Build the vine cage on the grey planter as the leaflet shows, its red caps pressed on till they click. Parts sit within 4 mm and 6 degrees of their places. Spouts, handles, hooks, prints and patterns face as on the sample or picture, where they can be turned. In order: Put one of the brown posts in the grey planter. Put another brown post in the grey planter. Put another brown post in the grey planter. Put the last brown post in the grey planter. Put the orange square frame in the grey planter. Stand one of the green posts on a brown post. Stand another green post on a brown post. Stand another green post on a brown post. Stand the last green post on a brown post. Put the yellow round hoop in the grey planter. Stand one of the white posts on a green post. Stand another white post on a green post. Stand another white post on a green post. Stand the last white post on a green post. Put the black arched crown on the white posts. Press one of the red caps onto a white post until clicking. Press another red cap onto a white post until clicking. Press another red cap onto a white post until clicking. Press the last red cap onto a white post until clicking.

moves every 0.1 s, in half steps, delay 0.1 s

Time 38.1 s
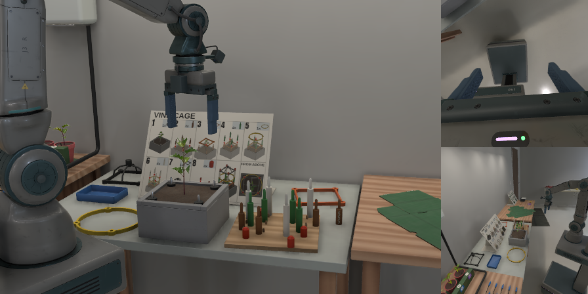C513 R481560549499600500576500435110e412471504

hold
B501500497
B502500490
B504500478
B506500465
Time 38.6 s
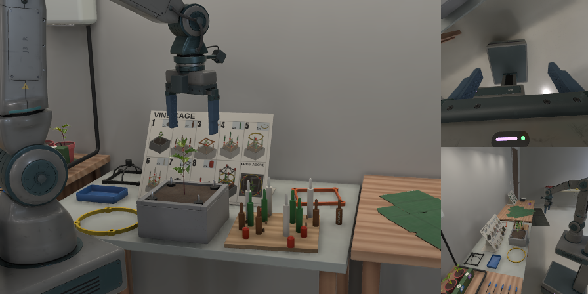C513 R482560548500600500575500434110e413471504

R501500498 B508500454
B509500446
R501500498 B511499438
B512499430
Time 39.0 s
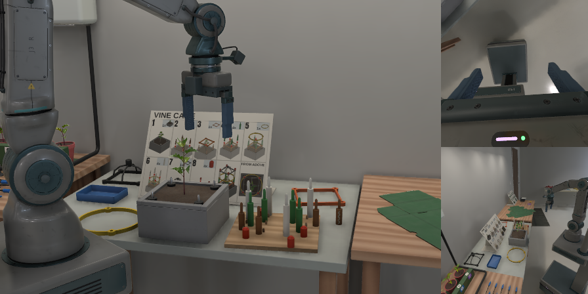C513 R492560538499600500566500425110e416471504

B513499424
B514499419
B515499416
R501500498 B516499413
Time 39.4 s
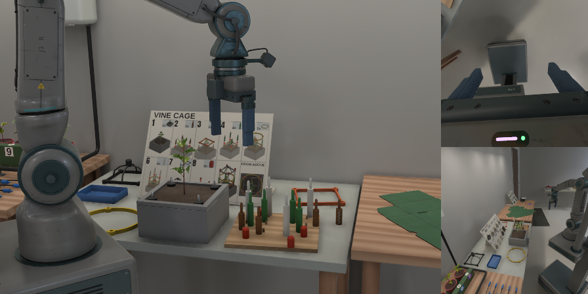C513 R503560523499600500551500414110e423471503

B515499413
B515499414
B514499418
B514499422
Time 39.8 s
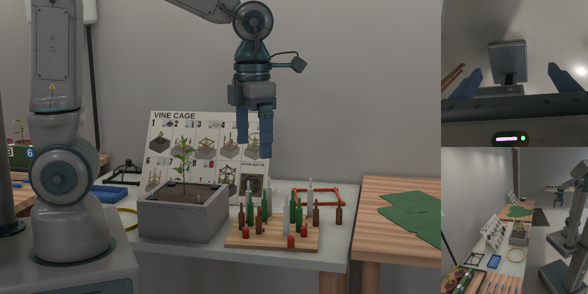C513 R513560498499600500526500403110e430471501

B513499428
B512499435
B510499444
R501500503 B508499453
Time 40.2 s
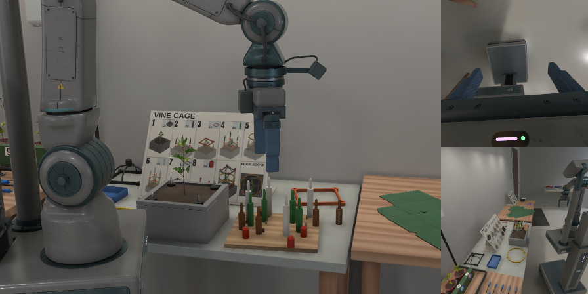C513 R516560481499600500508500400110e436471498

B507499464
B505499475
B503500486
R499500502 B501500497
